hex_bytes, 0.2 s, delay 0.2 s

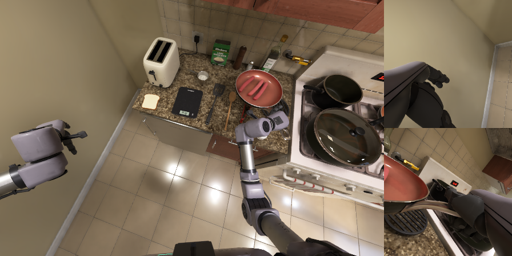R 411 648 291, 36 91 21, 84 -41 35, 0, tips 54 100 77, 21 41 67, 5 44 64, -12 45 58, -29 49 57. L -479 523 156, -28 95 -15, 56 3 -83, 96, tips 15 12 123, 26 -105 124, 5 -106 125, -16 -106 122, -40 -102 103. Base. Camera 817, 0 93 36, 100 0 0

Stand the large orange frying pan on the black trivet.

7788059C17F97798E6FFF800800800800800800800800800800800800800800800800800800800800800000800800800800800800800800800800800800800800800800800800
